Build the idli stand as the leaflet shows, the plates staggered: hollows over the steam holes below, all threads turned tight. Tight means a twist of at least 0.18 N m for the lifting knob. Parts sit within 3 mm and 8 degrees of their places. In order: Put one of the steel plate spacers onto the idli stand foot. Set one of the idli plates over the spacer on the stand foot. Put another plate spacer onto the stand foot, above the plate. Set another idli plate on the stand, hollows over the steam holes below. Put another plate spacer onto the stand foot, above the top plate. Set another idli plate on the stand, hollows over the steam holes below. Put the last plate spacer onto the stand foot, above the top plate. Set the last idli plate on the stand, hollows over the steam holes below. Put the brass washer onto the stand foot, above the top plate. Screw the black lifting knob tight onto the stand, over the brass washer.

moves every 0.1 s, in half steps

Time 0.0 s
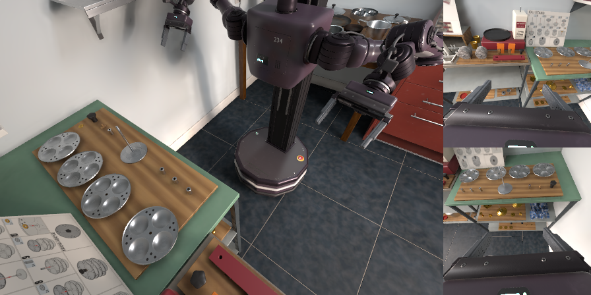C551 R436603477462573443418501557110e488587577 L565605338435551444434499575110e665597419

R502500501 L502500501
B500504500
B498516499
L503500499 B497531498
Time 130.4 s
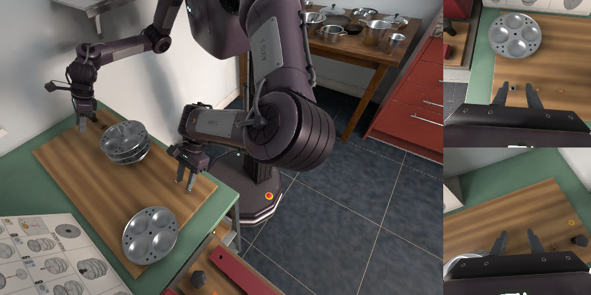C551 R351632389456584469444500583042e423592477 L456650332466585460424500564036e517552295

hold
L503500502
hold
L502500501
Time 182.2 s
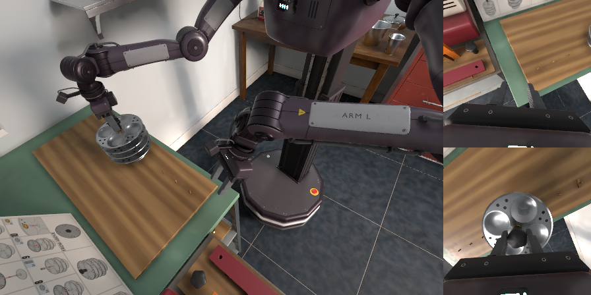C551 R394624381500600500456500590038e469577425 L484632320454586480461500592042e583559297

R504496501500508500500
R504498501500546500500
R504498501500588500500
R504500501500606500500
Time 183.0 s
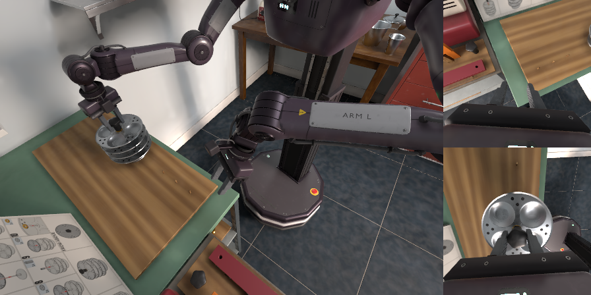C551 R394624381500600500567500575038e472581425 L485632320454586480461500592042e583559297

R504500501500606500500
R504500501500606500500
R504500501500608500500
R504500501500608500500
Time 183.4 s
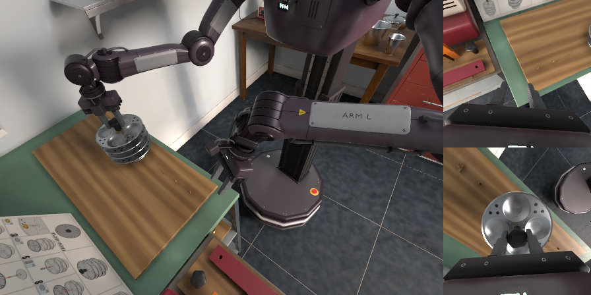C551 R394625381500600500600500501038e473582425 L484632320454586480461500592042e583559297

R504500501500606500500
R504500501500606500500e489480485
R504500501500600500500
R504500501500560500500
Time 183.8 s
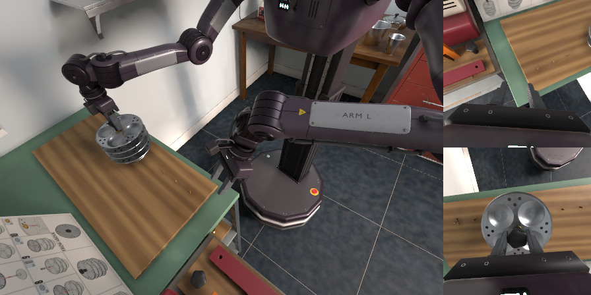C551 R394625381500600500570500428038e471579424 L484632320454586480461500592042e583559297

R504500501500518500500
hold
hold
R504500501501500499510
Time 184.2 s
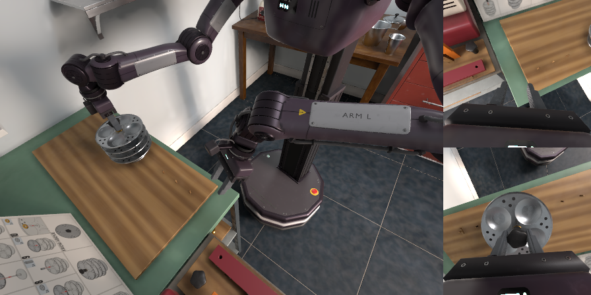C551 R394625381500600500563500423038e471579424 L484632320454586480461500592042e583559297

R504500501501500499509
R504500501500498500500
hold
hold
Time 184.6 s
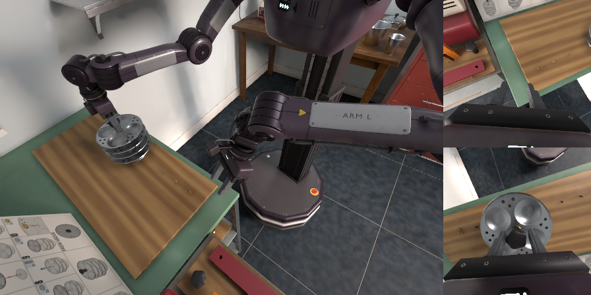C551 R394625381500600500564500423047e471579424 L485632320454586480461500592042e583559297

hold
R503498503500476500500
R503498503500432500500
R503498503500402500500
